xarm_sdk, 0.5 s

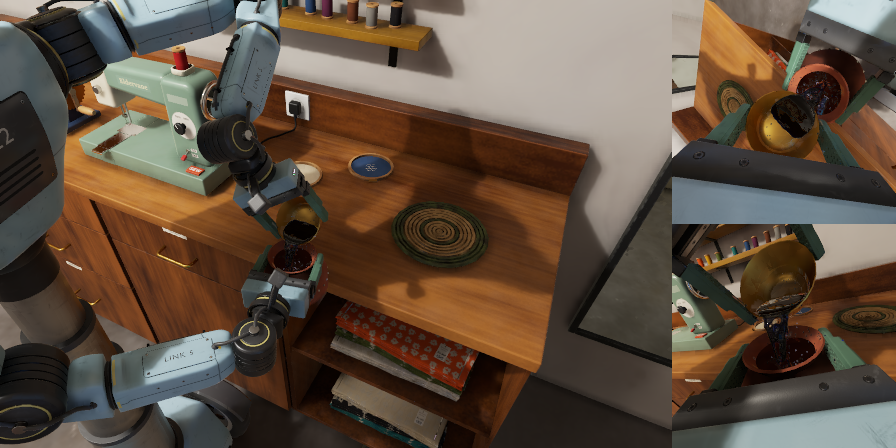R 387 215 125, -5 100 -5, 100 5 0, 90. L 395 237 196, 44 19 -88, -86 -18 -48, 89. Camera 622 -334 742, -20 72 -67, 96 27 0
right.set_servo_cartesian([387.4, 215.4, 124.9, -176.4, -87.3, 89.2])
right.set_gripper_position(699)
left.set_servo_cartesian([395.3, 237.0, 195.8, -151.5, 4.7, -75.5])
left.set_gripper_position(686)

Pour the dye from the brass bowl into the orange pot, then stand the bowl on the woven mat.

right.set_servo_cartesian([387.0, 215.2, 126.2, -176.0, -87.4, 88.9])
right.set_gripper_position(623)
left.set_servo_cartesian([396.5, 228.1, 202.7, -143.1, 19.9, -83.6])
left.set_gripper_position(610)
